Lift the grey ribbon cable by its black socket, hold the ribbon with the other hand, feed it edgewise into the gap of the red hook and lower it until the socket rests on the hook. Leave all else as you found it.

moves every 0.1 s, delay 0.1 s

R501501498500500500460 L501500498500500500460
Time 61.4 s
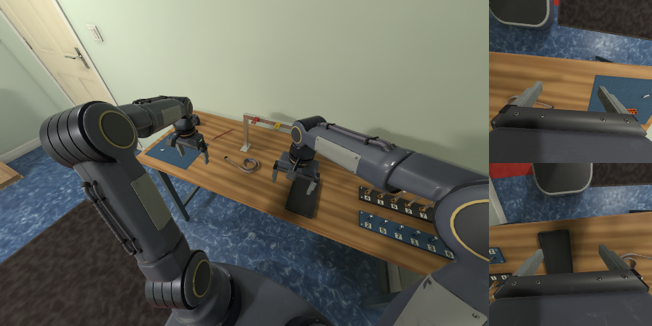C547 R539623336500600500409500541110e565542263 L446628376500600500409500541110e438542300

R501501498500499499460 L501501499500501500460
R500500499499497497460 L501501500500503500460
R500500499497493494500 L502502501500507500500
R501501499496490491460 L504504501500511499460
R502501500495486487473 L505505503500515499460
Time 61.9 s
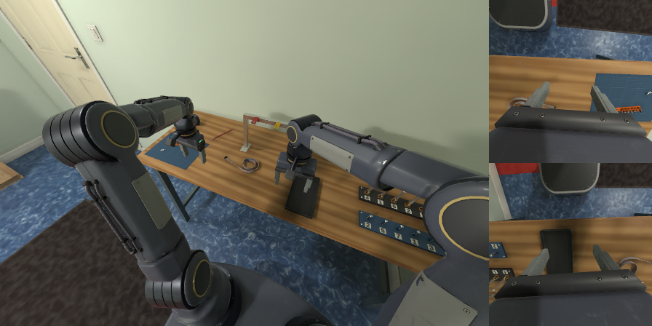C547 R539623337508600496406509532073e562543266 L447629377501600499413501550067e438542302

R502500500494482484500 L506506504500518499473
R502499501492479482500 L507507505500521499500
R503499501492479481500 L507507505499522499500
R502498502492478480500 L507507505499523499500
R502498502492478480500 L507508505500523498500
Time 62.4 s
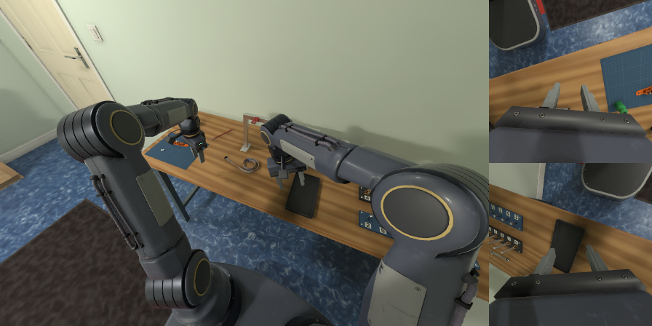C547 R540622338542590493409542494060e550547273 L450633381502600497438503579040e438545307

R502498503492478480500 L507507505500522498500
R502498503492478480500 L508507505500522498500
R502497504492478480500 L508507505500522498500
R501497504492478481500 L507507505501522498500
R500497504492478481500 L507507505501522498500
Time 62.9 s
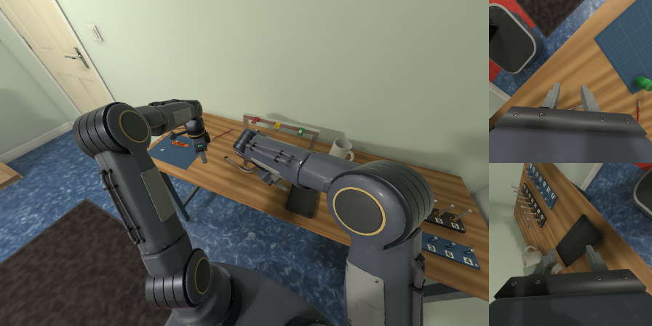C547 R541621341572569504440565454060e539550276 L454636384505600496475505597040e437548312

R500497504492478480500 L508507505500522498500
R500497505492478480500 L508507505500522498500
R499497506492479480500 L507507505501522498500
R498496506492478480500 L507507505501523498500
R497496506492478481500 L507508505501523498500
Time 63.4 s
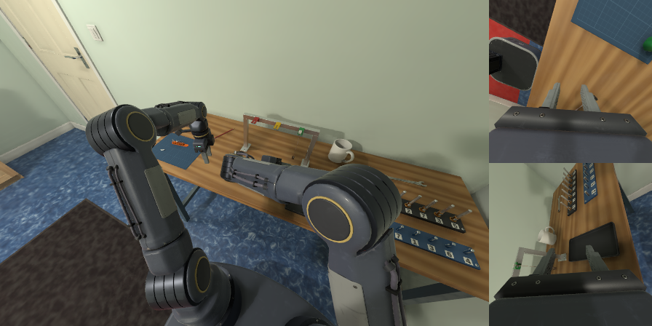C547 R540619344586542528490569428060e531551275 L458640388506600494516505599040e437552317

R497497506491478481500 L508508505501523498500
R496497506492478480500 L507507506501522497500
R496497506492477480500 L508507506501522497500
R496497506492478481500 L507507507501520498500
R495498505492478481500 L508507508501517498500
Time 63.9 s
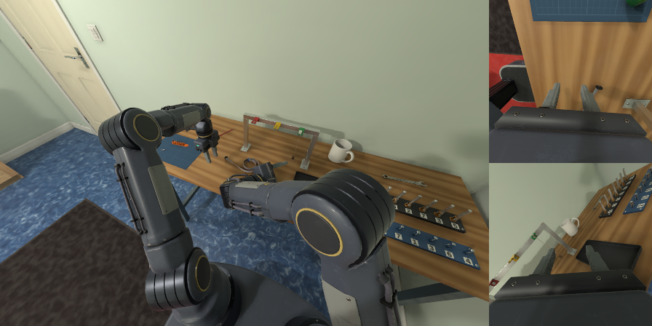C547 R538617349580518558543551425060e527550271 L462644392508599492554502584040e437557322

R494498506492478480500 L508507511501514498500
R494498506492478481500 L509507513501510499500
R494499505492478481500e508497501 L510507516501506499500
R493499505492478481500e510497501 L511507518
R493500505492479481500 L510507519
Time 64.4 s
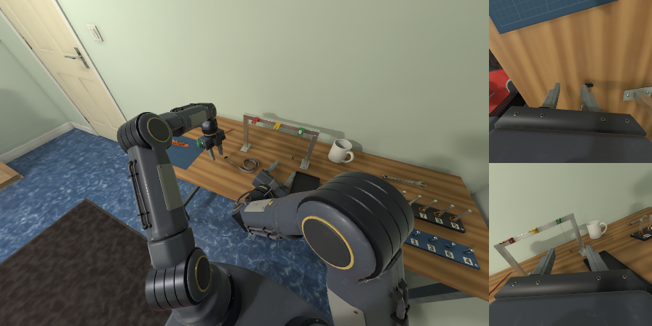C547 R535616352554505584583518447060e529547267 L466648400509599492567500574040e439565330

R493500504492479481500 L509506517
R492500503492479481500 L507504514
R493501503493481483500 L505503509
R495501502494484486500 L503503506
R496501501495488490500 L502502503
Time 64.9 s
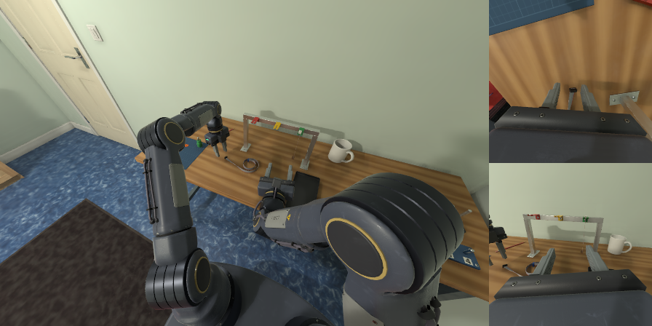C547 R531616355523505597596483478060e534543264 L470650408509599492567500574040e444571336

R497500500497492494500
R498500499499496497500
R500501498500499499500
hold
R500500499500500500500
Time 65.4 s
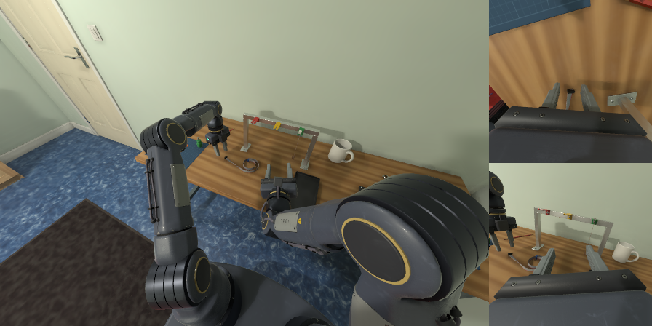C547 R530616355516507599596476486060e536542263 L470650408509599492567500574040e444572337

R500500499
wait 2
L500500497
R501500497 L501500496
hold
R500500498
L500500498
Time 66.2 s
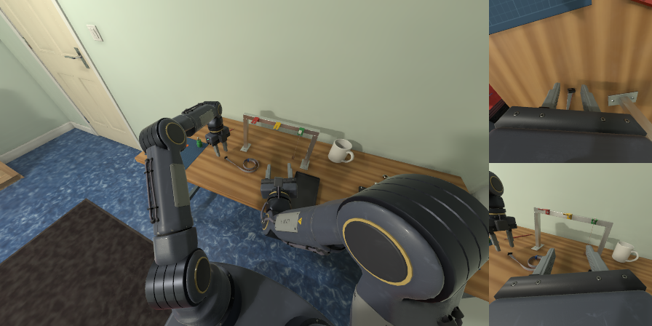C547 R530616355516507599596477486060e536542263 L470650408509599492567500574040e444571336

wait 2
L500502497
L500503497
L500504497
L501504497
L501504497
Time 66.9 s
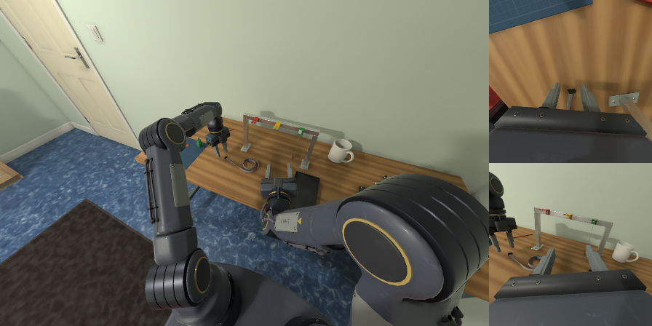C547 R530616355516507599596477486060e536542263 L470651407509599492567500574040e443571336

L501504497
L501505497
L502505496
L503504496
L503504496
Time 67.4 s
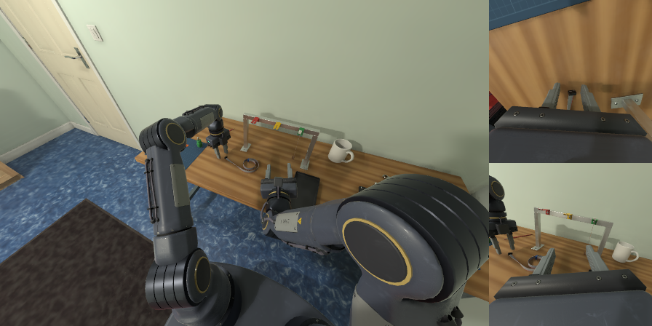C547 R530616355516507599596477486060e536542263 L471654407509599492567500574040e443572336

L503504496
L503504495
L503504495
L503504496
L503505496
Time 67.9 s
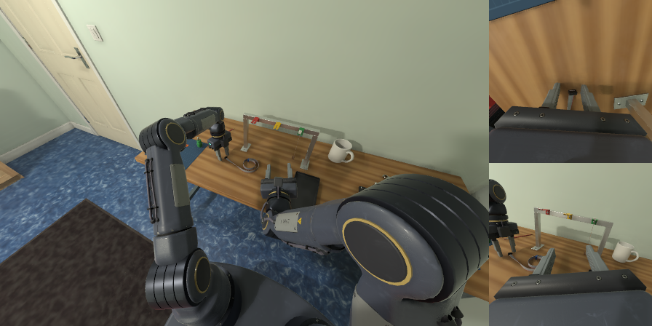C547 R530616355516507599596477486060e536542263 L472656405509599492567500574040e444572336

L503505496
L502504496
L500500498
hold
hold
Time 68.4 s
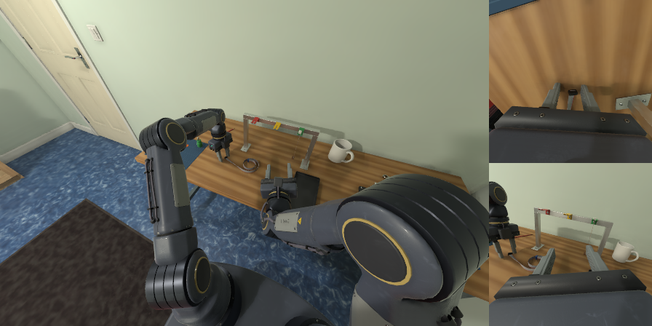C547 R530616355516507599596477486060e536542263 L473657405509599492567500574040e444572336

hold
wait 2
L500499499
L499498499500500500460
hold
L500500498
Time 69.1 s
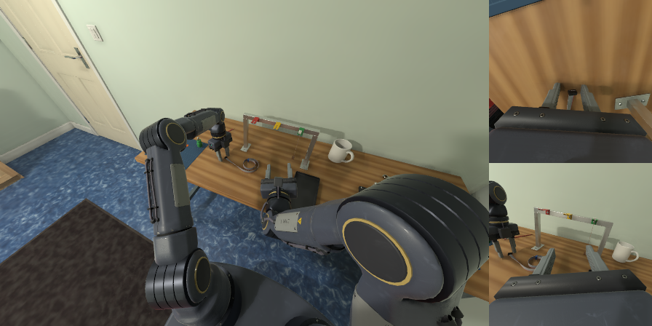C547 R530616355516507599596477486060e536542263 L472656405509599492567500574040e444572336

hold
hold
hold
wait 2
L499497497
L499493495
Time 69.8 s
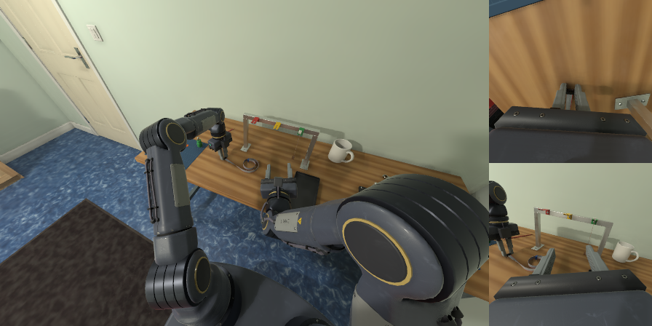C547 R530616355516507599596477486060e536542263 L472656405509599492567500574016e444571336

L499488493501499501500
L500485491502499503500
L502481489504499505500
L505478487506499507500
L509478488508499509500
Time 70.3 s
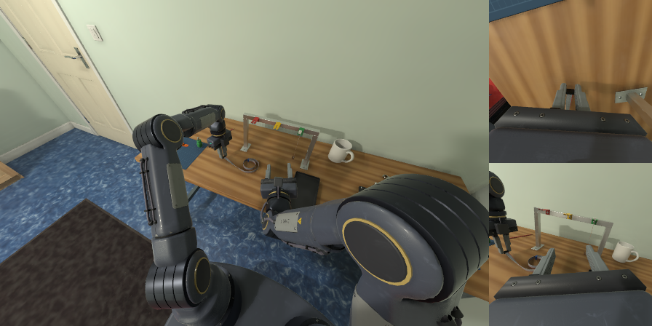C547 R530616355516507599596477486060e536542263 L473648401504600496566500575016e444563330

L512480488509498512500
L514481489510498514500
L514482489511498514500
R499500502 L515481489512498514500
R496500506 L515481489511497514500
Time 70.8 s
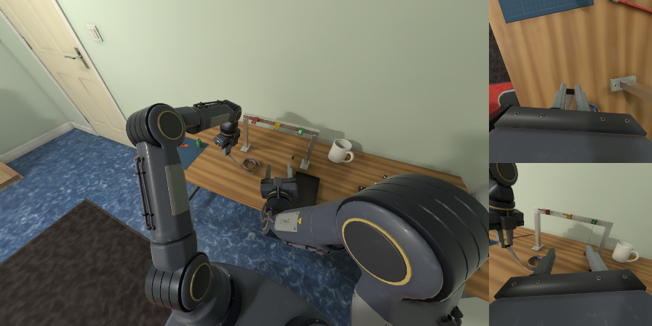C547 R530616355516507599596477486060e536542263 L479638396482597514563501577016e453552321

R493499512 L516478489511497514500
R489498518 L515475490511498514500
R485497524 L515472492511498515500
R482498530 L515469493511497515500
R481498532 L515466495510497515500
